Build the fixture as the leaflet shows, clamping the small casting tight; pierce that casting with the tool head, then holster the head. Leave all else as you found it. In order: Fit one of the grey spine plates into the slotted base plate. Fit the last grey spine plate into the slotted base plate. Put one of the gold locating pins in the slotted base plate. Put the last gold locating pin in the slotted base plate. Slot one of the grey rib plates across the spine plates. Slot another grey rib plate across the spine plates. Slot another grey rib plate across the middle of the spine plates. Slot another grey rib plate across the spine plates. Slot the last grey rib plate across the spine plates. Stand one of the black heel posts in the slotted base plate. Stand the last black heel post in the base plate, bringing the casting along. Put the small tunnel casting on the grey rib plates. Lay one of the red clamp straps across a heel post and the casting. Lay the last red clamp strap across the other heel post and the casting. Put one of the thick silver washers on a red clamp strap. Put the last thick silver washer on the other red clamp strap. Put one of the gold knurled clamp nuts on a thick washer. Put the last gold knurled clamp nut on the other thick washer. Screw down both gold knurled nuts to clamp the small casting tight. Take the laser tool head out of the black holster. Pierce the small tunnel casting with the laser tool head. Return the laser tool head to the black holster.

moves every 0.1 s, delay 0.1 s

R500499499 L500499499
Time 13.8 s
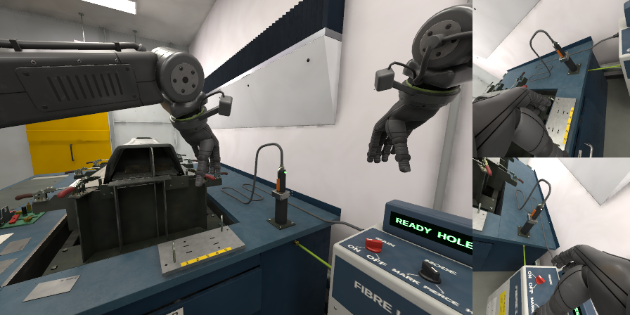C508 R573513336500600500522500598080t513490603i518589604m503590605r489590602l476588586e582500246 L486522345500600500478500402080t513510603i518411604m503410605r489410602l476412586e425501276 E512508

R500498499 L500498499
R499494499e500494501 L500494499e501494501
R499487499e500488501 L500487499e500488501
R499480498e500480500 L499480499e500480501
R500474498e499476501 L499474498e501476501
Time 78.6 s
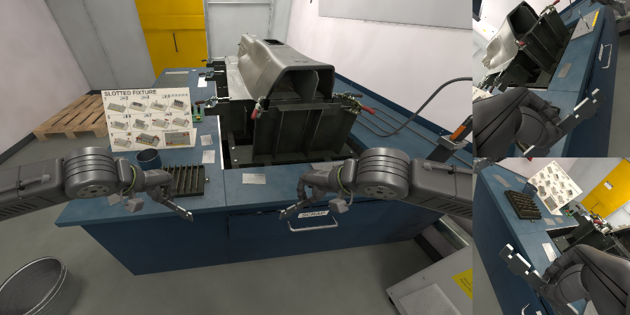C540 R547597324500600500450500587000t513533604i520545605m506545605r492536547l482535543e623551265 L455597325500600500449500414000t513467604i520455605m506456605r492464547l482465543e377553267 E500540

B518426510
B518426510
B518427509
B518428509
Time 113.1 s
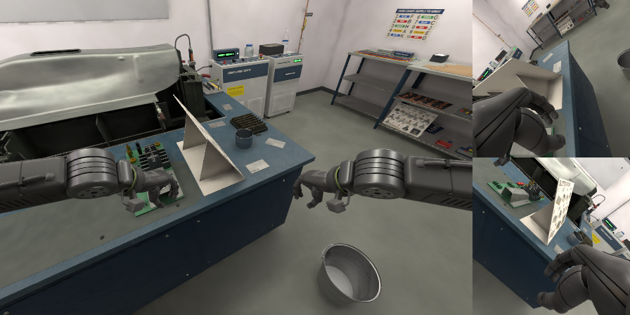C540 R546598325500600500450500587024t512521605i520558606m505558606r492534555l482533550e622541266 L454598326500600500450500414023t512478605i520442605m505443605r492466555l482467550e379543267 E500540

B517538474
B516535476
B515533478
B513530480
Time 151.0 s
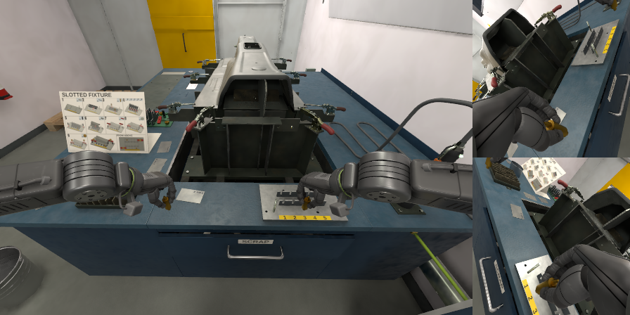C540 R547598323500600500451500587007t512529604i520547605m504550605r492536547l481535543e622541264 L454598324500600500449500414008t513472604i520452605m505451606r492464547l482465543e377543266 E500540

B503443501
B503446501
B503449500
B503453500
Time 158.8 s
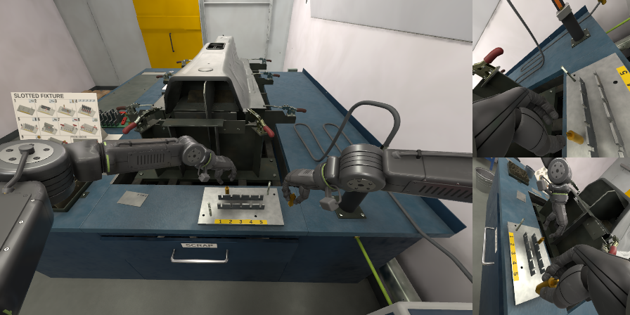C540 R536601328500600500429499570007t512529604i520548605m504550605r492536547l481535543e615538276 L490615362503600506414506450024t512479605i520442605m505442605r492466555l482467550e412549303 E500540

R469506514501477502500 L463475459498486501500e460471470
R469506515501477501500 L458482453497483501500
R470508515502478501500 L457485451497482501500
R472513514502479502500 L457485451497482501500
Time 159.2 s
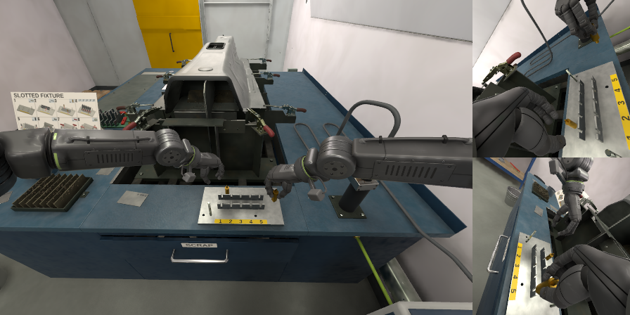C540 R526603334498600501412498548007t512529604i520548605m504550605r492536547l481535543e607539286 L478606349502600505423505436024t512479605i520442605m505442605r492466555l482467550e397540292 E500540

R475520512501482502500 L457485451497482501500
R483529508501487501500e481521521 L457486451497482501500
R490536504501493501500e486519515 L459487452497483501500
R496541501 L466489460497486501500
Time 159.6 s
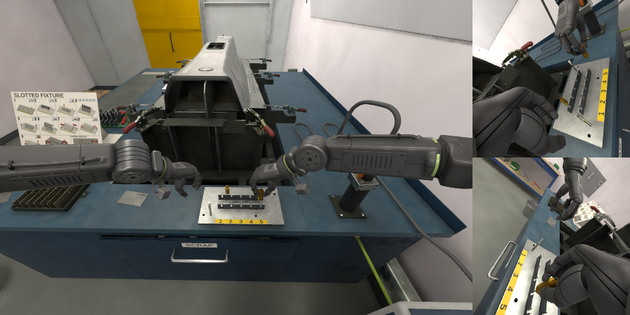C540 R519611338497600501405496530007t512529604i520548605m504550605r492536547l481535543e601545294 L463601333501600503439503421024t512479605i520442605m505442605r492466555l482467550e383541275 E500540

R499542499 L475491469497489501500
R501541499 L485495482
R501537499
R501525499
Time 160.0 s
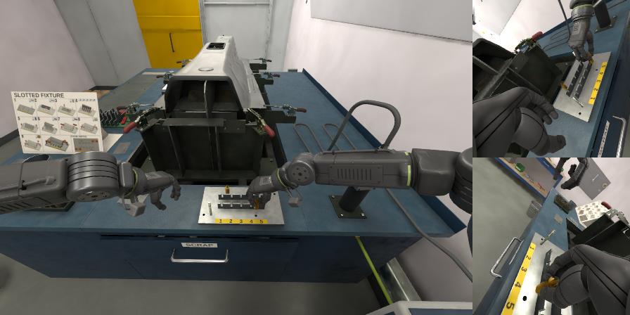C540 R518625339496600502404496528007t512529604i520548605m504550605r492536547l481535543e599553297 L455598324500600501449501414024t512479605i520442605m505442605r492466555l482467550e378543266 E500540

hold
R501503499 L501499498500500500500
hold
hold
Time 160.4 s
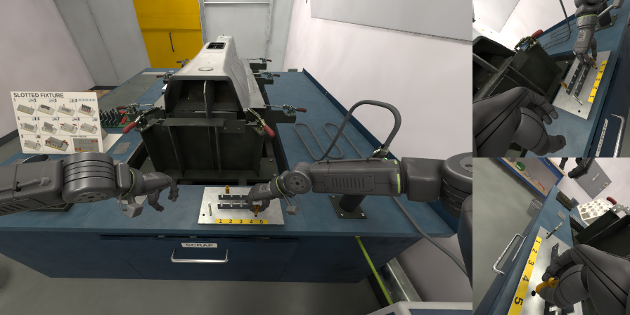C540 R518630339496600502404496529007t512529604i520548605m504550605r492536547l481535543e599554297 L455598323500600500449500414024t512479605i520442605m505442605r492466555l482467550e378543266 E500540

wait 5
R501499499
R501501499500499499500
R501502499499499498500
R501504499
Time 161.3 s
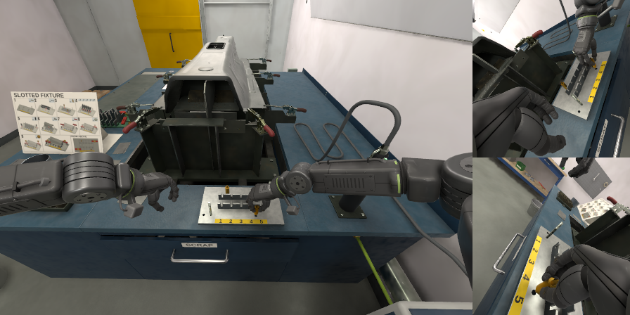C540 R518630339497600502404497528007t512529604i520548605m504550605r492536547l481535543e598554297 L455598323500600500449500414024t512479605i520442605m505442605r492466555l482467550e378543266 E500540

R501504499
R500505498500500499500
R500505498 L501500499
R500505499
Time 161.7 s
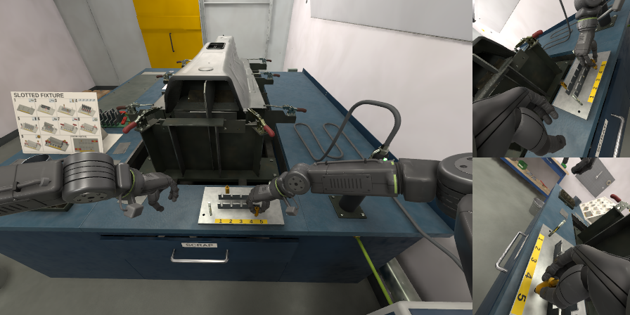C540 R518632339498600501404498528007t512529604i520548605m504550605r492536547l481535543e598555297 L455598323500600500449500414024t512479605i520442605m505442605r492466555l482467550e378543266 E500540

R500505499
R500505499
R501505499e497501502
L500499499
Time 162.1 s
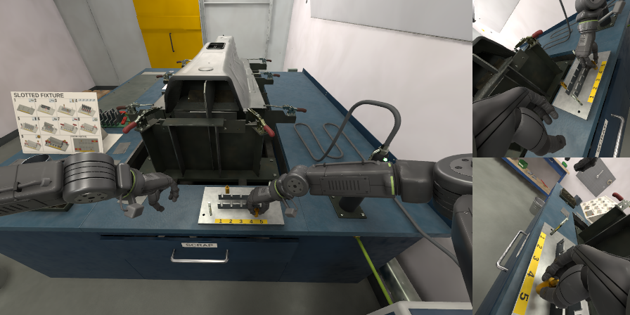C540 R518634339499600501404498528007t512529604i520548605m504550605r492536547l481535543e597556298 L455598323500600500449500414024t512479605i520442605m505442605r492466555l482467550e378543266 E500540

hold
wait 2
Rt502513495i499495498m501492496
Rt501504499i500498500m500497499
Rt500499500i500501500m499500500
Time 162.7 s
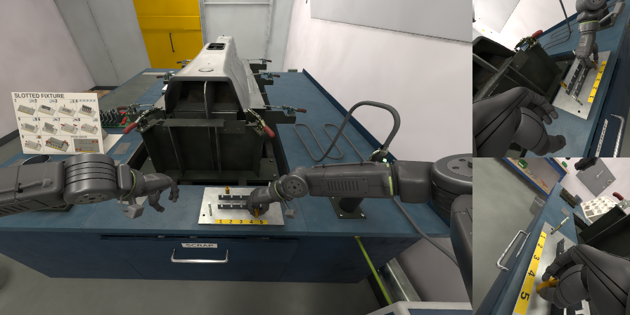C540 R519635339498600501404498528010t512528604i520549605m504551605r492536547l481535543e597556298 L455599323500600500449500414024t512479605i520442605m505442605r492466555l482467550e378543266 E500540

Rt500499500m499501500
Rt500498500i499502500m500502500
Rt500498500i500502500m500502500
Rt500494500i500506500m500506500r500499501l500500501
Ri500508500m501506500r500498503
Rm501504500r500499505l501498504
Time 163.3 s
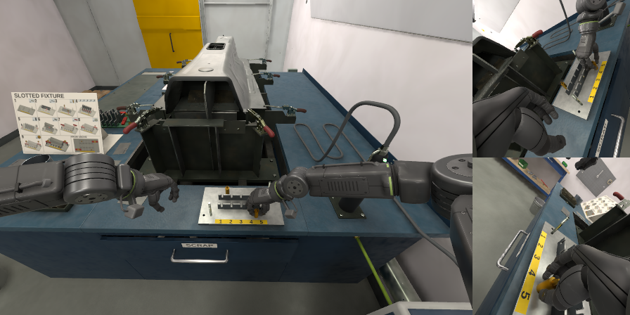C540 R519635339499600501404498528018t512524604i520553605m504556605r492535547l481535543e597556298 L455599323500600500449500414024t512479605i520442605m505442605r492466555l482467550e378543266 E500540

Ri500503500m501501500l501497504
Rr500500502l501499504
Rr500500502l500500503
hold
